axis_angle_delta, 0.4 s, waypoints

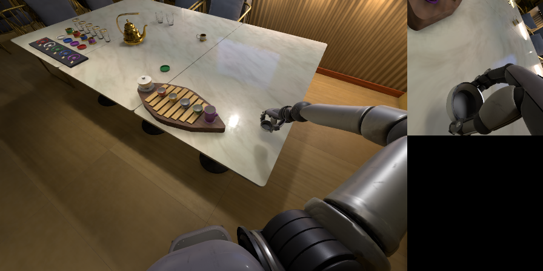R 492 -421 99, 0 0 -100, 100 10 0, 55, tips 11 4 105, 17 71 106, 4 72 105, -9 34 56. Base. Head -15 55. Camera 120 -22 672, 55 -15 -82, -26 -97 0

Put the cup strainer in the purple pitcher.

position: 5.1 8.1 5.4; rotation: 0.00 -0.01 1.00 8.5; gripper: 4.0; thumb: 0.1 0.9 0.0; index: 0.0 -0.4 -0.1; middle: 0.0 0.0 0.0; ring: 0.0 0.0 0.0
base: 0.0 0.0 0.0
